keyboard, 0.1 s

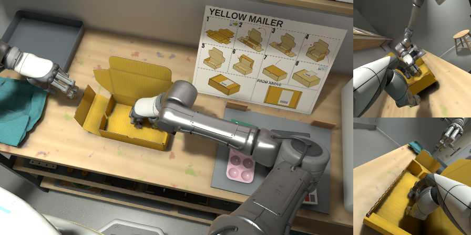R -81 950 436, 1 100 1, -97 1 24, 26, tips 15 30 134, 26 72 135, 7 72 135, -11 43 71. L -331 831 486, 35 94 -7, -91 35 21, 57, tips 13 -14 134, 26 -88 136, 7 -88 135, -11 -44 71. Base. Camera 969, 2 90 44, 100 -2 0

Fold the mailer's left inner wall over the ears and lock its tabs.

R> z2 L> a8 f7 w3
